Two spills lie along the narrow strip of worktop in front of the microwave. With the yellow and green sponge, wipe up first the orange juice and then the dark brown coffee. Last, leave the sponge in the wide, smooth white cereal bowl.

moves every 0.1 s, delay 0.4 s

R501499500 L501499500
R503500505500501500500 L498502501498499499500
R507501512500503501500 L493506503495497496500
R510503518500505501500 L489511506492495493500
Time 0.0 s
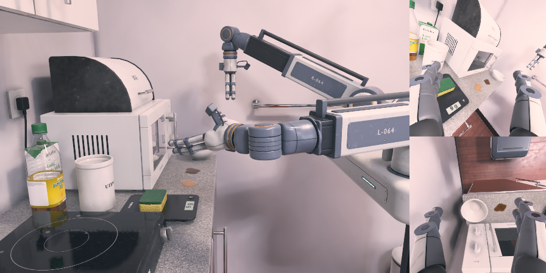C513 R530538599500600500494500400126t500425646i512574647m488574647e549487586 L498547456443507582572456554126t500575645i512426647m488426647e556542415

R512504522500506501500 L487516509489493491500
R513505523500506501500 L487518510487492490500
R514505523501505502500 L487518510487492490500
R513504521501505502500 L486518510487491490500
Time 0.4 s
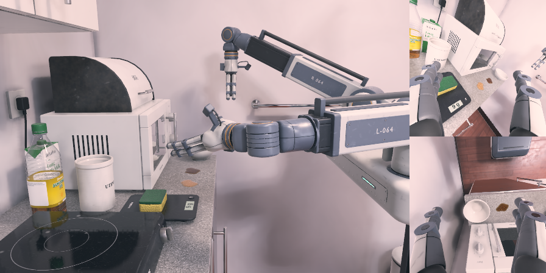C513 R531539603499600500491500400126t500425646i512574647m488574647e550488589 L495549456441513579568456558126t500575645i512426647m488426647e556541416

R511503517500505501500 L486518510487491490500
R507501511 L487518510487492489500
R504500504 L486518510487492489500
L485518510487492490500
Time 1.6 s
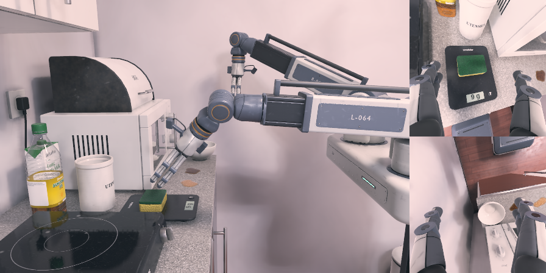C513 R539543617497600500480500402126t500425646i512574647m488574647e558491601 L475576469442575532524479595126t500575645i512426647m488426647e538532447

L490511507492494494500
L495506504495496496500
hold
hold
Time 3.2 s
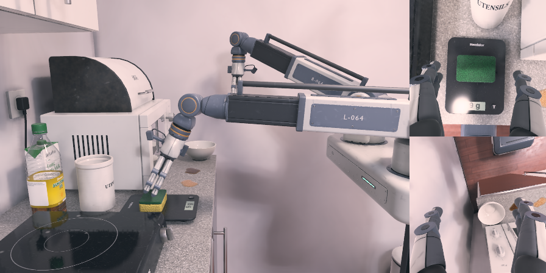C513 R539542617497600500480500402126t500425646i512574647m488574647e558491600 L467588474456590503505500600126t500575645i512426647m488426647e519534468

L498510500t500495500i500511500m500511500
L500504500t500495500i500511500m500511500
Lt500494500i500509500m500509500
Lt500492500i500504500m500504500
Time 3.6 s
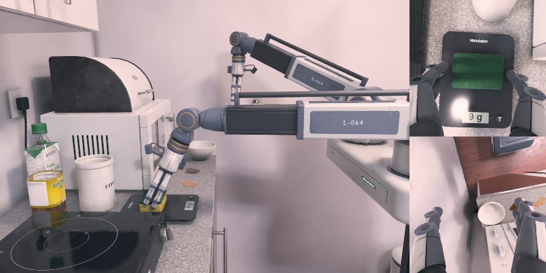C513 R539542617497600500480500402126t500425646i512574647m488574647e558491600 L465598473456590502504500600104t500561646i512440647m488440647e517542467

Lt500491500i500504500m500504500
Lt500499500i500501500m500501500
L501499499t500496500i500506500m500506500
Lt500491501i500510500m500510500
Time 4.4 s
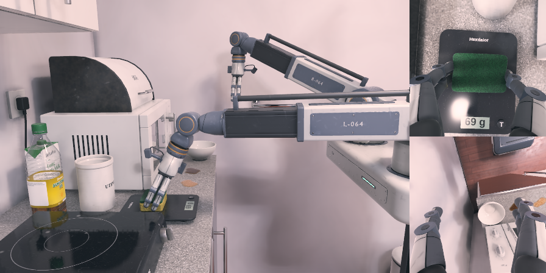C513 R539542617497600500480500402126t500425646i512574647m488574647e558491600 L465600473456590502504500600084t500554646i512453647m488452647e517544467

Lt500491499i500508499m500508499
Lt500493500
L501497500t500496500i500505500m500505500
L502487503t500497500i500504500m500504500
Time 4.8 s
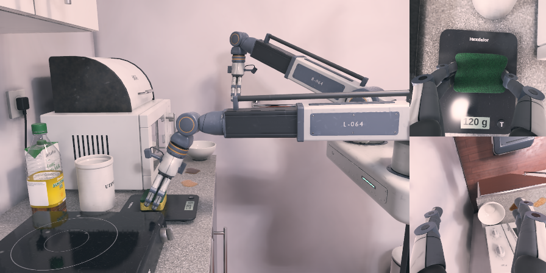C513 R539542617497600500480500402126t500425646i512574647m488574647e558491600 L465600473456590502504500600070t500547646i512460647m488459646e517544467

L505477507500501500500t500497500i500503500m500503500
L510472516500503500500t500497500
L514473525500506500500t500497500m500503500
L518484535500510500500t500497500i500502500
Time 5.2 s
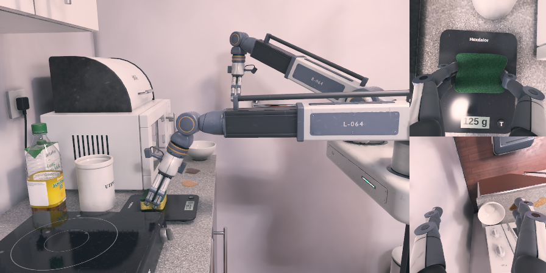C513 R539542617497600500480500402126t500425646i512574647m488574647e558491600 L465599473456590502504500600068t500546645i512462646m488461646e517544467

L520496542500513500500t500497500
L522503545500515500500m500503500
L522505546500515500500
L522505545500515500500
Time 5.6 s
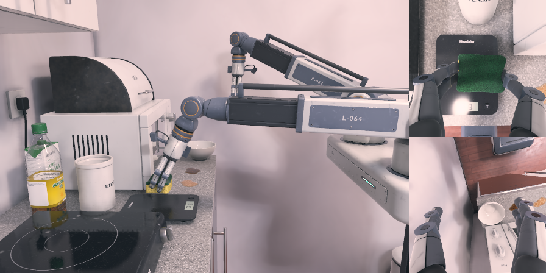C513 R539542617497600500480500402126t500425646i512574647m488574647e558491600 L469589482456590505511500599070t500548645i512461646m488460647e520536472

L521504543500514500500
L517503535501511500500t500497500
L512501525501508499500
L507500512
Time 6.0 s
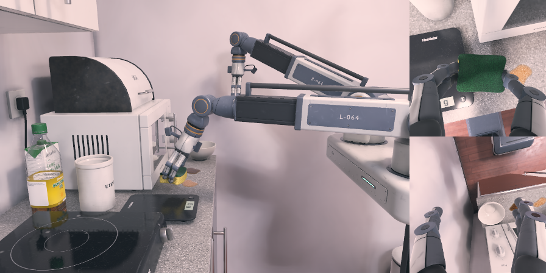C513 R539542617497600500480500402126t500425646i512574647m488574647e558491600 L478591502458590514532501595071t500549645i512461647m488460647e527536483

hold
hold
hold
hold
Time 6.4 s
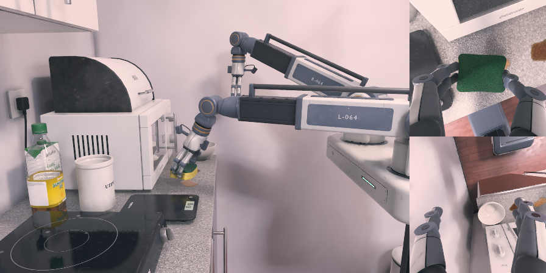C513 R539542617497600500480500402126t500425646i512574647m488574647e558491600 L484592516461590520546500589072t500549645i512461647m488460647e531538493

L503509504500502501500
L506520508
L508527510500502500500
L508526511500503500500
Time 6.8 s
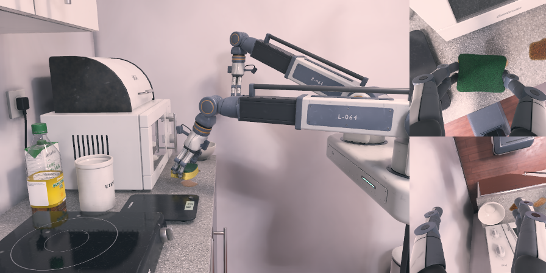C513 R539542617497600500480500402126t500425646i512574647m488574647e558491600 L484592516461590520546500589072t500550645i512461647m488460647e531538493

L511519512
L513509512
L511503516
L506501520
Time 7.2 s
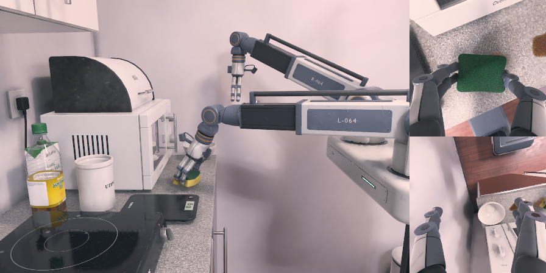C513 R539542617497600500480500402126t500425646i512574647m488574647e558491600 L486601520462590521548500588072t500550645i512461647m488460647e532544495

L499500520
L492499518
L485499510
L482499501
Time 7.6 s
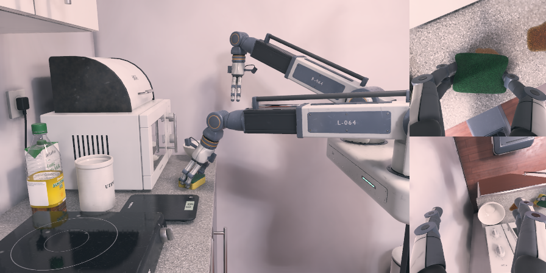C513 R539542617497600500480500402126t500425646i512574647m488574647e558491600 L490605526462590522549500587073t500550645i512459647m488459647e536548500

L484499490
L488499482
L495499478
L502499477
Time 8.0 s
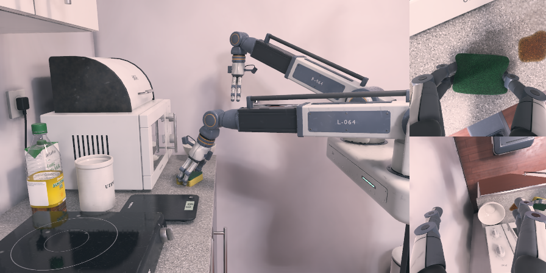C513 R539542617497600500480500402126t500425646i512574647m488574647e558491600 L486605532462590521549500587074t500550645i512459647m488459647e532549506

L509495481
L514489488
L515482498
L515477510
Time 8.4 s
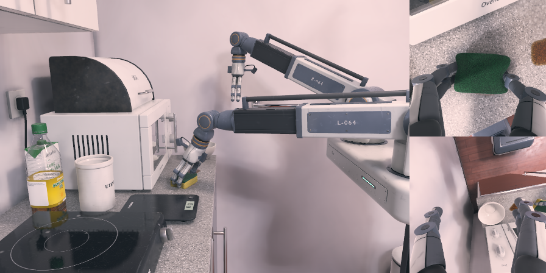C513 R539542617497600500480500402126t500425646i512574647m488574647e558491600 L483605524462590522549500587074t500551645i512459647m488460647e529549500

L511479526500501501500
L506483540501501501500
L503487547
L502489547501501501500
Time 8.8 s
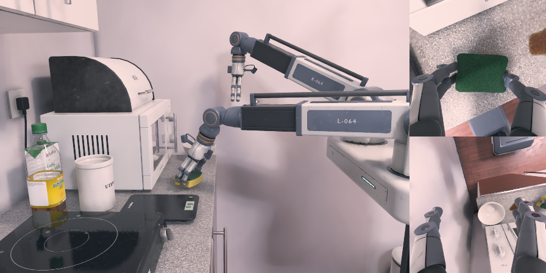C513 R539542617497600500480500402126t500425646i512574647m488574647e558491600 L488600522462590522549500587074t500551645i512460647m488459647e533545497

L501492538
L501494527
L501496514
hold
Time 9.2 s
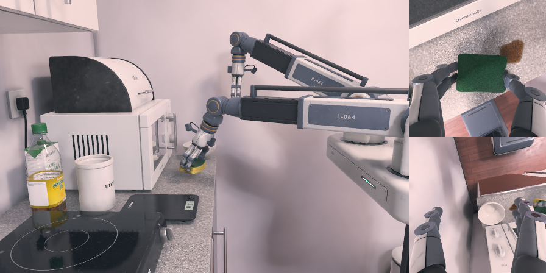C513 R539542617497600500480500402126t500425646i512574647m488574647e558491600 L490594540461589522550500586074t500550645i512460647m488459647e535540510

L501498499
hold
L501500500
L500510505501501501500
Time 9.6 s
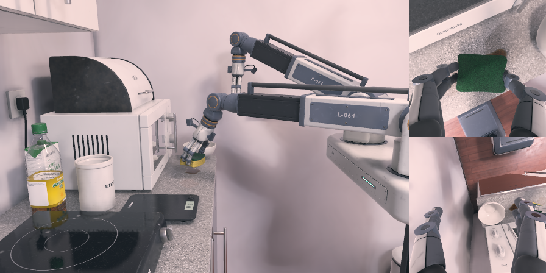C513 R539542617497600500480500402126t500425646i512574647m488574647e558491600 L490592550461589523551500586074t500550645i512460647m488459647e534538521

L500521511501502501500
L499527514500502500500
L500526515500502500500
L505518515
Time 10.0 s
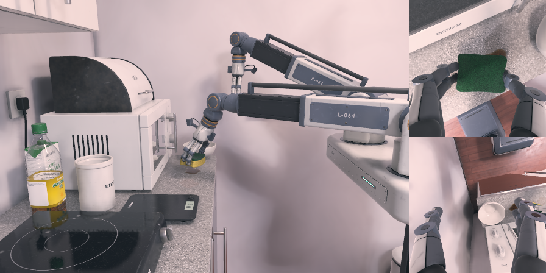C513 R539542617497600500480500402126t500425646i512574647m488574647e558491600 L490593550460589523551500586074t500550645i512460647m488459647e534538521

L510508516500501500500
L508502519
L502500521
L494500520
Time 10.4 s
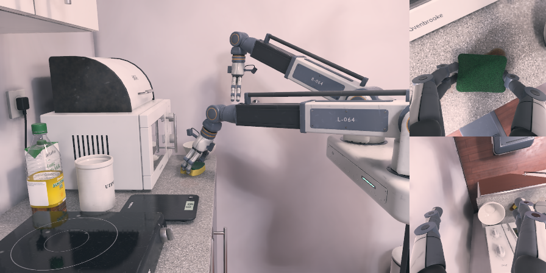C513 R539542617497600500480500402126t500425646i512574647m488574647e558491600 L489604557461589525553500585074t500550645i512460647m488459647e533547526

L487499516
L482499505
L481499493
L486499483
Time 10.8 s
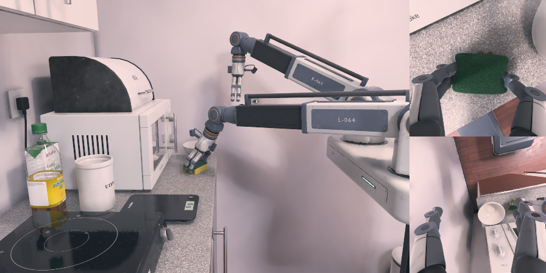C513 R539542617497600500480500402126t500425646i512574647m488574647e558491600 L491605565461589525554500584074t500550645i512459647m488459647e535549533

L493499478
L502499476
L510497478
L514489485
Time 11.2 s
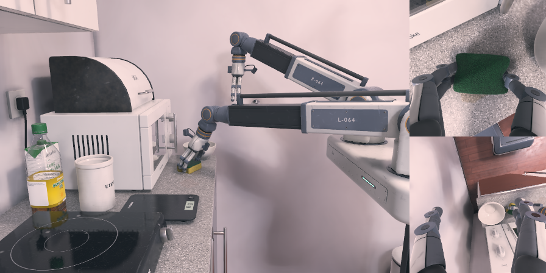C513 R539542617497600500480500402126t500425646i512574647m488574647e558491600 L484605566461589525554500584074t500551645i512459647m488459647e528549536

L515480494501501501500
L514470503502503503500
L513463510503505504500
L510457519505506505500
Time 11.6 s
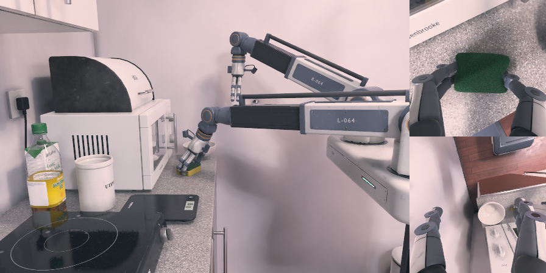C513 R539542617497600500480500402126t500425646i512574647m488574647e558491600 L486605558461589525554500584074t500551645i512459647m488459647e529549528

L507457527506507506500
L506469538506508507500
L506483547506508507500
L506492552506508506500
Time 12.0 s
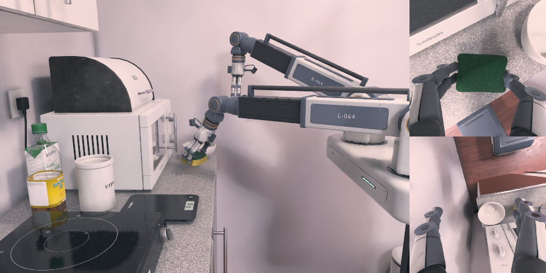C513 R539542617497600500480500402126t500425646i512574647m488574647e558491600 L491592560459586530558500581074t500550645i512460647m488459647e536541526

L506496553506507506500
L506499552506507506500
L506501550506507506500
L505501541505506505500
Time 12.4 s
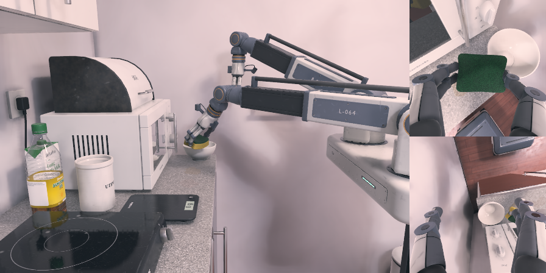C513 R539542617497600500480500402126t500425646i512574647m488574647e558491600 L493581581455578543568499573074t500550645i512460647m488459647e540534538

L504500529504504504500
L503499514
L502498503501501501500
hold
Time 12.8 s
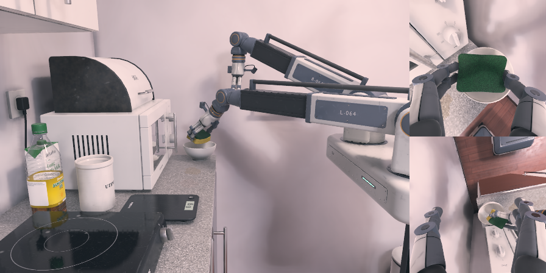C513 R539542617497600500480500402126t500425646i512574647m488574647e558491600 L494581601453571552574500567074t500550645i512460647m488459647e541537549

hold
hold
hold
L500499498
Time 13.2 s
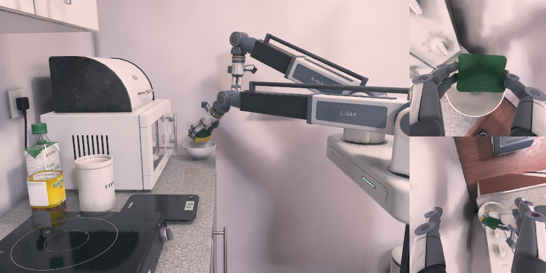C513 R539542617497600500480500402126t500425646i512574647m488574647e558491600 L495581607453568556576500565074t500550645i512460647m488459647e541539554

hold
L500498498
hold
hold
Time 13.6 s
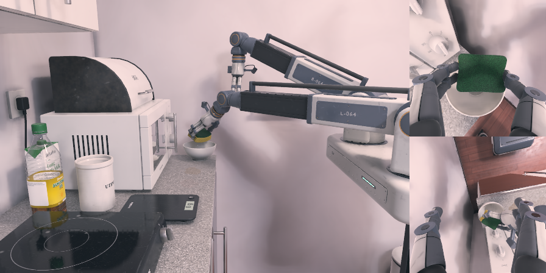C513 R539542617497600500480500402126t500425646i512574647m488574647e558491600 L495581607453568556576500565074t500550645i512460647m488459647e541539554

hold
L499508499501500501500
L497518500502500501500
L497522500
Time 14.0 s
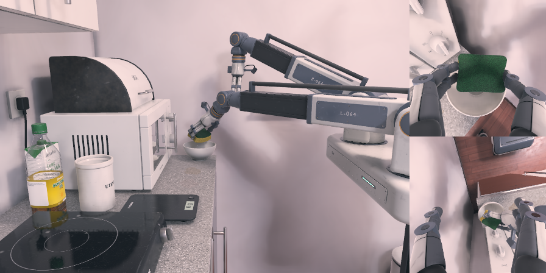C513 R539542617497600500480500402126t500425646i512574647m488574647e558491600 L495581607453568556576500565074t500550645i512460647m488459647e541539554

L499520499
L500518499
L501515498
L501509499
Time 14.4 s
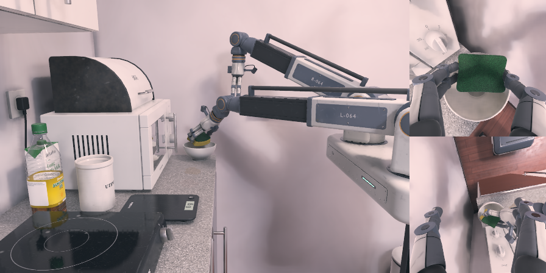C513 R539542617497600500480500402126t500425646i512574647m488574647e558491600 L494586607452567557576500565074t500550645i512460647m488459647e541543554

hold
hold
hold
hold
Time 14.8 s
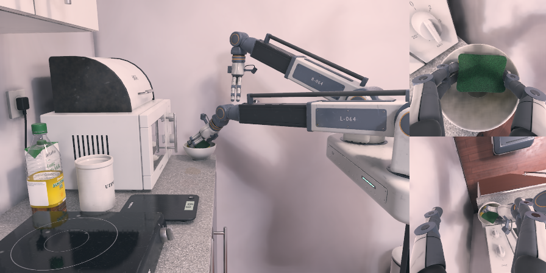C513 R539542617497600500480500402126t500425646i512574647m488574647e558491600 L493594607452567557576500565074t500550645i512460647m488459647e540551554

Li500503500m500503500
Lt500498500i500498500m500498500
Lt500504501i500489501m500490501
Lt500508501i500484500m500485500
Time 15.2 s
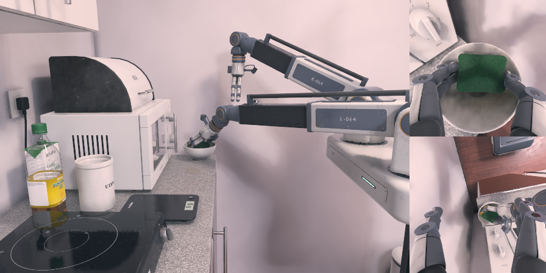C513 R539542617497600500480500402126t500425646i512574647m488574647e558491600 L493595607452567557576500565074t500550645i512460647m488459647e540552554

Lt500507500i500486499m500487499
Lt500505500i500490499m500489499
Lt500502500i500496500m500492499
Li500499500m500492499
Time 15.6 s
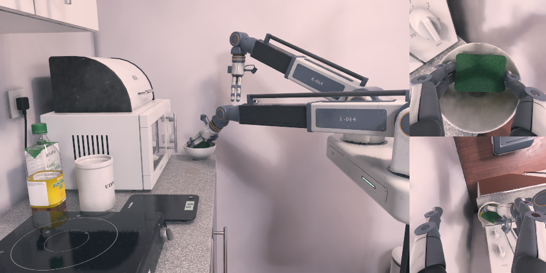C513 R539542617497600500480500402126t500425646i512574647m488574647e558491600 L493595607452567557576500565084t500554645i512453647m488452647e540552554

Lt500503499i500501500m500493498
Lt500504499m500493498
hold
Lt500506499
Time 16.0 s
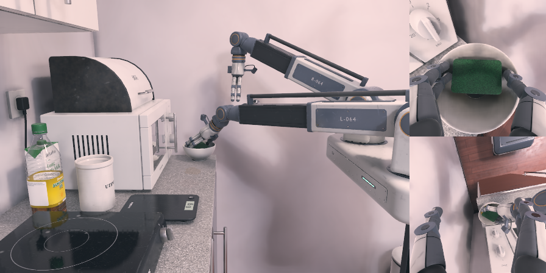C513 R539542617497600500480500402126t500425646i512574647m488574647e558491600 L494595607452567557576500565097t500557646i512441647m488444647e540551554

Lm500494498
L501499499t500507499
L501497499
L501488499t500508499
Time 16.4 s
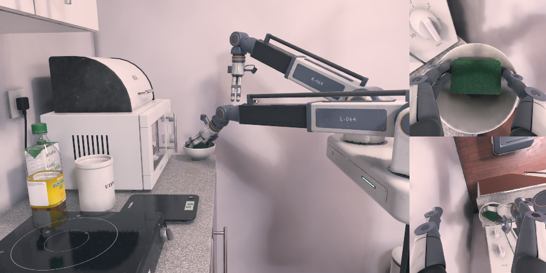C513 R539542617497600500480500402126t500425646i512574647m488574647e558491600 L493595607452567557576500565096t500556646i512442647m488443647e540551554

L501476498t500509498
L505467494m500496499
L510464488t500499500m500503501
L517464479t500496501m500505501
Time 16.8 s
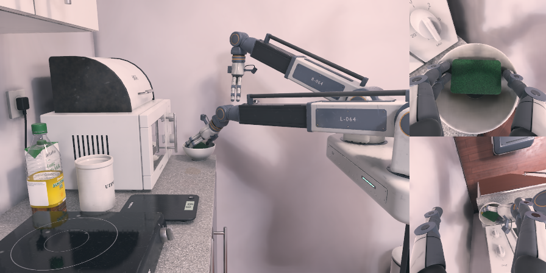C513 R539542617497600500480500402126t500425646i512574647m488574647e558491600 L493594607452567557576500565097t500556646i512442647m488443647e540551554

L522468473t500495501
L520475475t500497501
L514482483
L507491491
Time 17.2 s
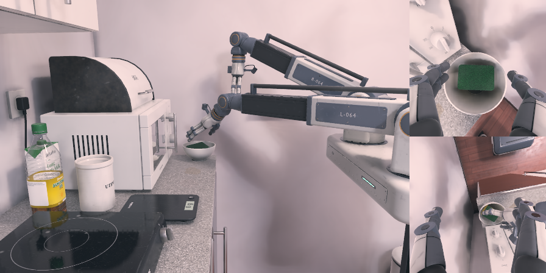C513 R539542617497600500480500402126t500425646i512574647m488574647e558491600 L496581604452567557576500565105t500563644i512442647m488439646e542541551

hold
hold
hold
hold
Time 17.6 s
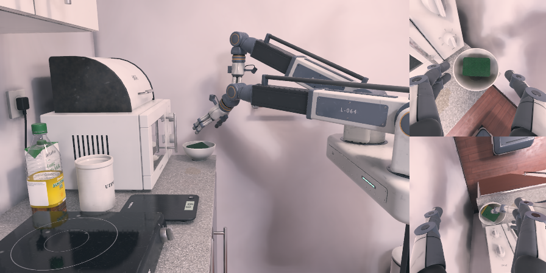C513 R539542617497600500480500402126t500425646i512574647m488574647e558491600 L504572595452567557576500565100t500559645i512442647m488442646e550533542

hold
hold
hold
hold
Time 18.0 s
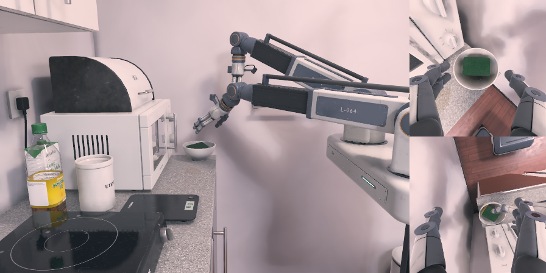C513 R539542617497600500480500402126t500425646i512574647m488574647e558491600 L504572595452567557576500565099t500559646i512442647m488442646e550532542

hold
hold
hold
hold
